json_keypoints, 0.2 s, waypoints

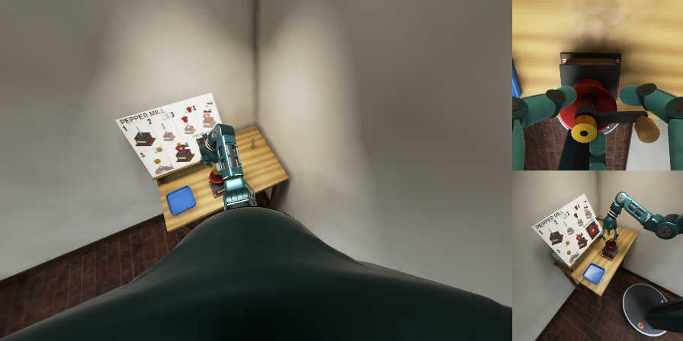R 547 147 168, -1 0 -100, -15 -99 0, 54, tips 0 -33 153, 29 17 152, -34 20 154. Base. Camera 96 -7 875, 50 -4 -87, -8 -100 0
{"arm": {"points": [548.0, 146.7, 287.8, 552.6, 183.6, 167.8, 541.7, 110.0, 167.8], "thumb": [0.0, -33.2, 152.6], "index": [29.3, 16.9, 152.1], "middle": [-34.2, 19.8, 153.6]}, "base": [0.0, 0.0, 0.000]}

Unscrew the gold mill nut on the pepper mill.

{"arm": {"points": [548.9, 141.7, 287.8, 553.5, 174.5, 167.9, 544.0, 109.1, 167.8], "thumb": [0.0, -33.8, 151.9], "index": [28.9, 16.9, 152.1], "middle": [-23.1, 13.2, 151.1]}, "base": [-0.1, 0.0, 0.000]}
